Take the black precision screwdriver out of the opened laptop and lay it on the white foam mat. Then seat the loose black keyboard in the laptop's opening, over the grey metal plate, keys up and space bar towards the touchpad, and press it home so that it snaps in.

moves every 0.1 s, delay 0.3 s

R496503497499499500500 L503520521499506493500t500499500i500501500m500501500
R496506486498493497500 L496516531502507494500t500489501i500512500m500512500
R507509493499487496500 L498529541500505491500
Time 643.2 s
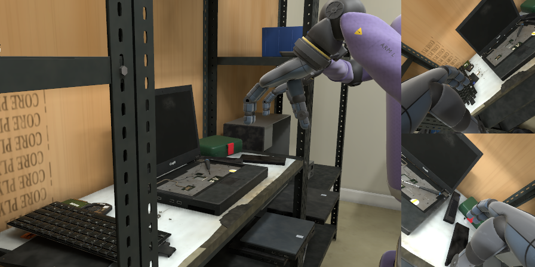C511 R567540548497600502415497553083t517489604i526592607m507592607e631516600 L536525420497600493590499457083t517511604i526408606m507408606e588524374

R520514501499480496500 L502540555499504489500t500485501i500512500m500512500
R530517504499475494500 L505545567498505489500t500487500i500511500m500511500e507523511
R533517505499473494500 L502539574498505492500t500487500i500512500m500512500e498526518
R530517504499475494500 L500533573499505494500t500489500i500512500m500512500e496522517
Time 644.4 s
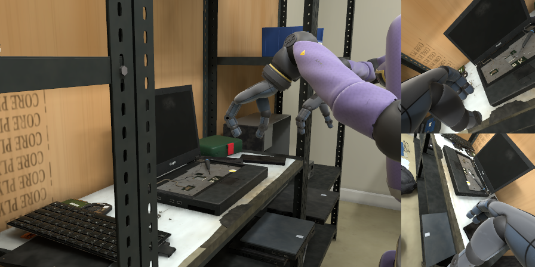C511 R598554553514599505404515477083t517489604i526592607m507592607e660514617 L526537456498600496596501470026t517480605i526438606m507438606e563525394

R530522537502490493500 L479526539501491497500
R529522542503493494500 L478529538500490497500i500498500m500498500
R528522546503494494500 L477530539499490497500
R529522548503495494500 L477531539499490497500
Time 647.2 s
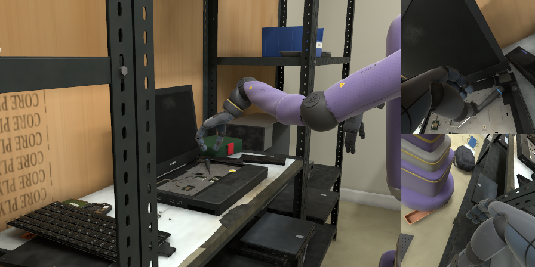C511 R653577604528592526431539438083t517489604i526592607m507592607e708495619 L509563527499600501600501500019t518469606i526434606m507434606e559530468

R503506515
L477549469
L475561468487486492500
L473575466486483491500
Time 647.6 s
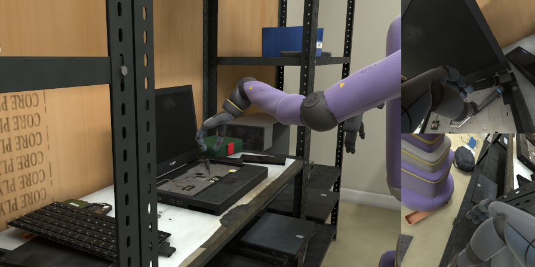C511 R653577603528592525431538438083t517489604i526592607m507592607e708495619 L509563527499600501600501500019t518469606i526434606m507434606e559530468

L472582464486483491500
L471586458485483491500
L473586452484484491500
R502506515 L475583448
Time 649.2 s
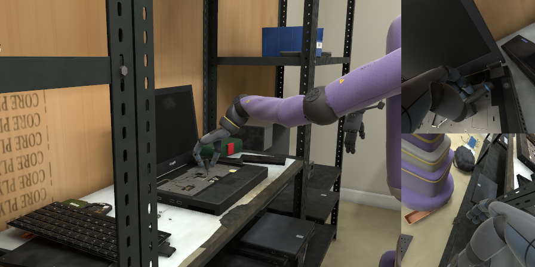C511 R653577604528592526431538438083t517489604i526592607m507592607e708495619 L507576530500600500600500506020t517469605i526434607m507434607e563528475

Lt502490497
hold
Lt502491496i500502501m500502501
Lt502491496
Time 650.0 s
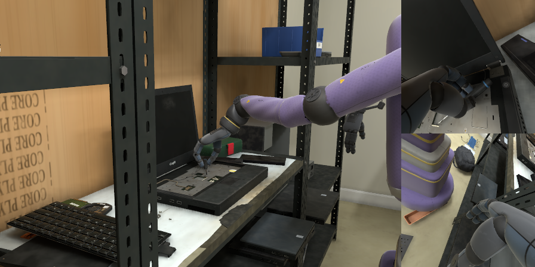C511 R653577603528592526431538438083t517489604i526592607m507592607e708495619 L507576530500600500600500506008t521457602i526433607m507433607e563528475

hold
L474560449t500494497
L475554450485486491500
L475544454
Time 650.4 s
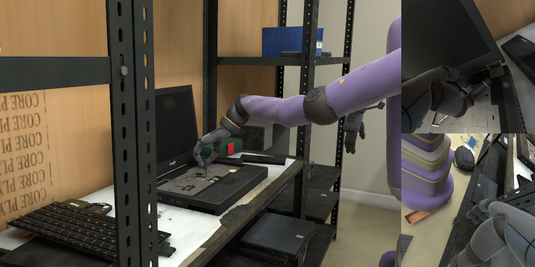C511 R653577603528592526431538438083t517489604i526592607m507592607e708495619 L507576530500600500600500506006t520455601i526433607m507433607e563528475

R503505514 L477537456486487491500
L478535459
L478539460487487492500
L477544462
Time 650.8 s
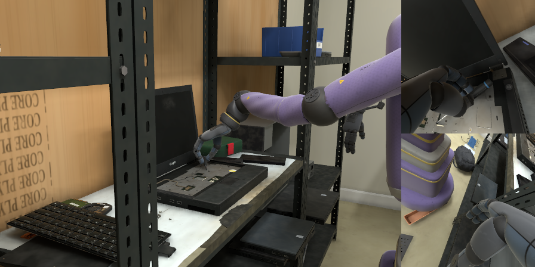C511 R653577603528592526431538438083t517489604i526592607m507592607e708495619 L508571529500600500600500506005t520454600i526433607m507433607e562528473

hold
L477552463
hold
L477552461487488491500
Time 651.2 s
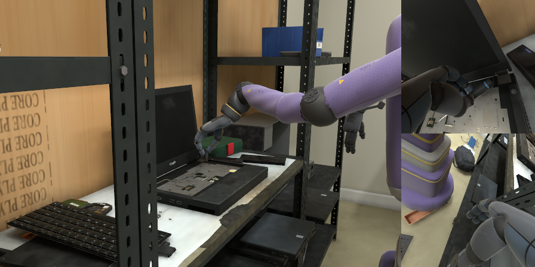C511 R653577603528592526431538438083t517489604i526592607m507592607e708495619 L508567529500600500600500507005t520454600i526433607m507433607e561528472

L477548453488489491500
L476543443489490492500
L476539432490492493500
L477535428492494493500
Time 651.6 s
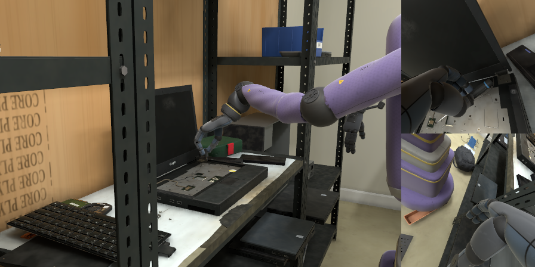C511 R653577604528592526431538438083t517489604i526592607m507592607e708495619 L508566527500600501600500506005t520454600i526433607m507433607e560529470

R502506513 L479530428493495494500e498519411
L480524430495495495500
L481521432496496495500
L481518433497496495500
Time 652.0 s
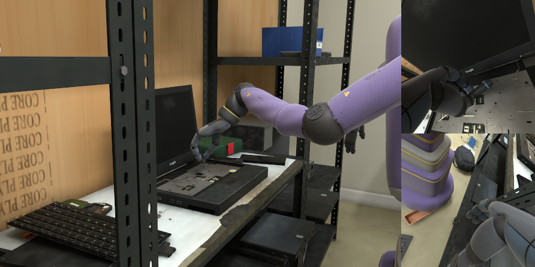C511 R653577603528592526431538438083t517489604i526592607m507592607e708495619 L505566506500600500600500503005t520454600i526433607m507433607e557535449

L483515435497497496500
L484513436498498497500
L484511436499498498500e520484411
L485509437500499498500e523476411
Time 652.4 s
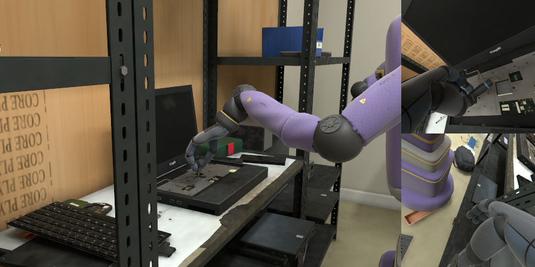C511 R653577603528592526431538438083t517489604i526592607m507592607e708495619 L502565482500600500600500500005t520454600i526433607m507433607e557537427

L486507439500500498500e526470413
L488506441500500499500e530464416
L488511450501500501500e531463424
L486517461502499502500e530465435
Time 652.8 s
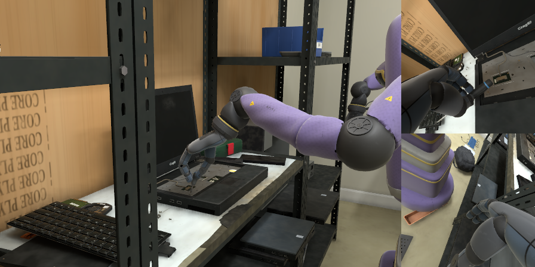C511 R653577603528592526431538438083t517489604i526592607m507592607e708495619 L499564458500600500600500496005t520454600i526433607m507433607e560532406

R502506515 L490531476501499501500
L492537488
L492536494501498501500
L492527495
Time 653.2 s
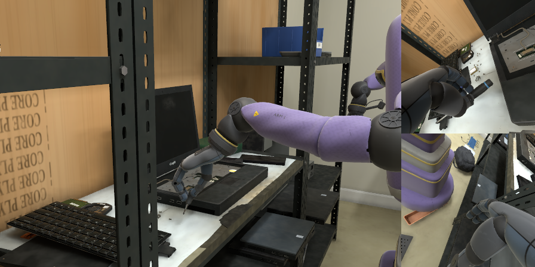C511 R653577603528593526431538438083t517489604i526592607m507592607e708495619 L497572443500600500600500493005t520454600i526433607m507433607e565529395

L493517495
L495511495
Lt500497499
hold
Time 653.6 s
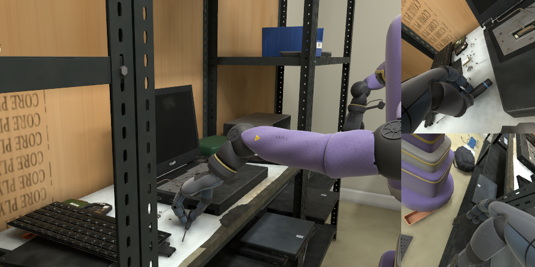C511 R653577603528593526431538438083t517489604i526592607m507592607e708495619 L497581442499600501600501493005t520453600i526433607m507433607e567532397

Lt500498499i500502500m500502500
L494508496t500499500i500501500m500501500
L494506496t500501500i500499500m500499500
L493506496t500503500i500497500m500497500
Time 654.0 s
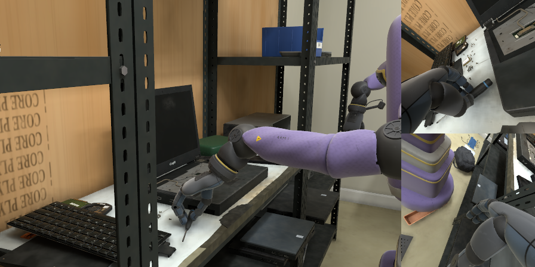C511 R653577603528593526431538438083t517489604i526592607m507592607e707495619 L497581442499600501600501493005t520453600i526433607m507433607e567532397

Lt500505501i500494500m500494500
Lt498527504i500490499m500490499
L494501497t497534504i500493499m500493499
L492487497t497530503i500495499m500498499
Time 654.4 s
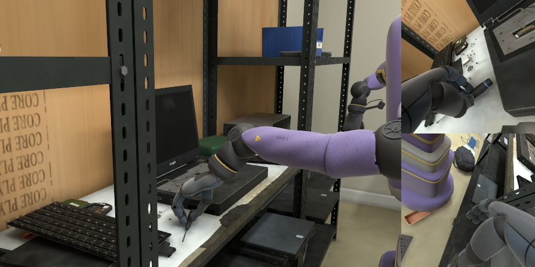C511 R653577603528592526431538438083t517489604i526592607m507592607e708495619 L497581442500600500600500493010t520456600i526430607m507430607e567532397

L489471497500499502500t498515502i500501500m500505500
L486462499497507501500i500505500m500508500
L485464503493517499500t500500501i500507500
L481478502488525498500i500505500
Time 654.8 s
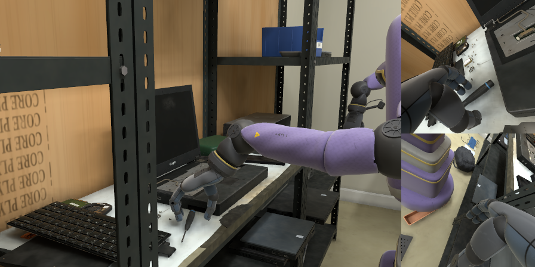C511 R653577603528593526431538438083t517489604i526592607m507592607e708495619 L497575442499600499600501493048t517487605i526424606m507424606e566530395

L478494500485530497500i500503500
L477504499484532496500
L478510497483532496500
L477512495483532495500
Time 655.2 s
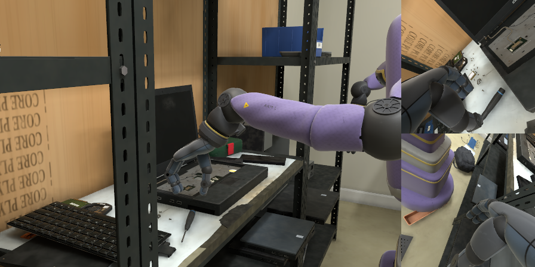C511 R653577603528593526431538438083t517489604i526592607m507592607e708495619 L492563443498598481590493457041t517488606i526431606m507431606e559523398

L476512492483532495500
L476513490483531495500
L476514487483530494500
L475516484483529493500
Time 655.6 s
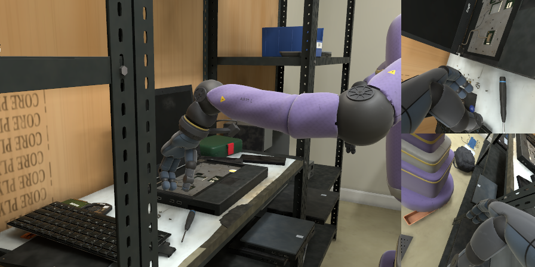C511 R653577603528593526431538438083t517489604i526592607m507592607e708495619 L485563444487591460556474422041t517488606i526431606m507431606e552520407

L475518482482528493500
L476520480482527492500
L476522478482526491500
L477524476483523491500
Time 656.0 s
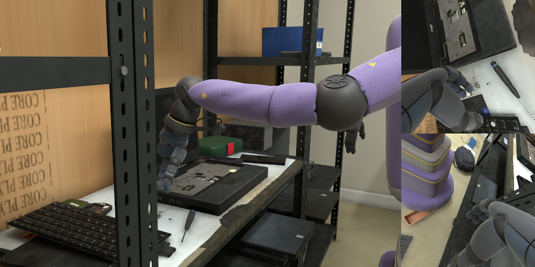C511 R653577603528593526431538438083t517489604i526592607m507592607e708495619 L479563444465580451509450414041t517488606i526431606m507431606e546517418

L479526474485520491500
L481528473488513491500
L484528473491505492500
L487528473494497493500
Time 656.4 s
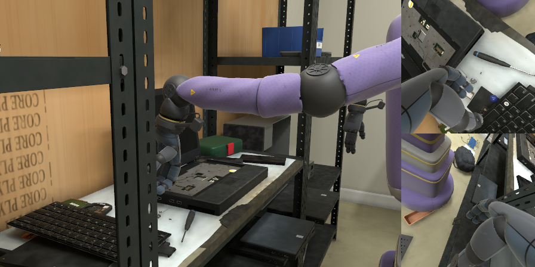C511 R653577603528593526431538438083t517489604i526592607m507592607e708495619 L473562445444570456468432434041t517488606i526431606m507431606e543513428

hold
hold
L490529473498488493500
hold
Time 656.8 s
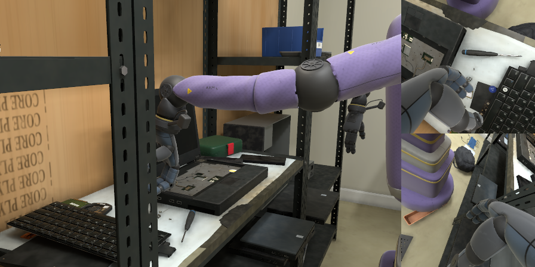C511 R653577603528593526431538438083t517489604i526592607m507592607e708495619 L471562445437567460458428445041t517488606i526431606m507431606e542512430

hold
L491529473
hold
L491528473
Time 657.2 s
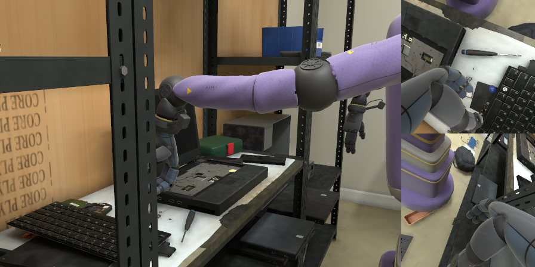C511 R653577603528593526431538438083t517489604i526592607m507592607e708495619 L471562445437567460458428445041t517488606i526431606m507431606e542512431

R503508516
R502510516e527479491 L490527473e509506447
R502512515e527481491 L490526474e509508445
R502514516e526481491 L490526475499489494500e509509445
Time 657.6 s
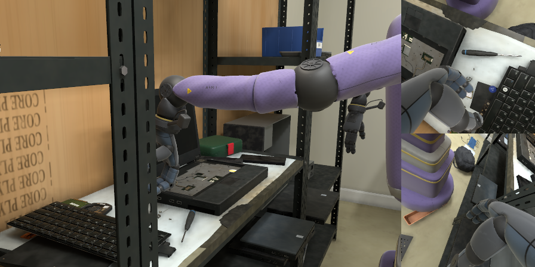C511 R653578603528592526431538438083t517489604i526592607m507592607e708495619 L471562445437567460458428445041t517488606i526431606m507431606e542512431

R502515515e526481491 L488522476e509508445
R503517514501501499500e525483492 L489520476499490495500e509508445
R502519514e524484492 L489520478e508510445
R501519513e524485492 L488518479499491496500e508510444
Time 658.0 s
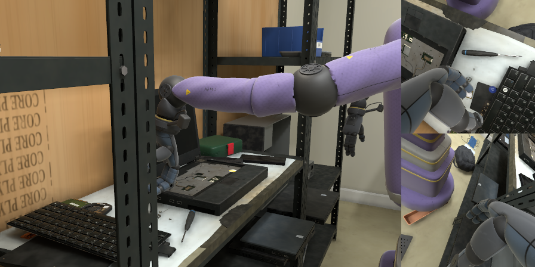C511 R653581603528592526431538438083t517489604i526592607m507592607e708498619 L471562445438567460458428445041t517488606i526431606m507431606e541515428

R502522512e522486493 L489518480e508511444
R501522512e521485493 L488514482500492496500e509509445
R502523511e519485493 L488512483500493497500e509509446
R502524511e518485494 L489510483e509509446
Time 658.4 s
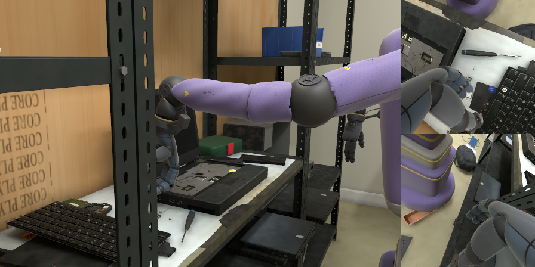C511 R653588603528593525432538438083t517489604i526592607m507592607e707504620 L471562445438567459458428445041t517488606i526431606m507431606e539520425

R501525509501500499500e517486494 L489509485501494497500e509509447
R500525508e515485494 L489509488501495498500e509509449
R501525507501500500500e514485495 L490508491e509509452
R501526507e513484495 L491506494501496498500e509508454
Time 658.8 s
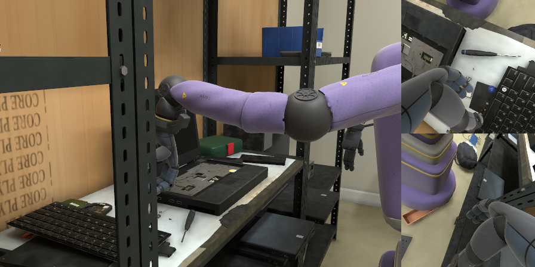C511 R653596603528592526432538438083t517489604i526592607m507592607e706511621 L471562445438567460458428445041t517488606i526431606m507431606e537526421

R501526508e511484495 L492505495501497498500e509508455
R501527507e510484496 L493504497501498499500e509508456
R500526507e509484496 L493504498e509507457
R501525508e507483496 L493503499501499499500e509507459
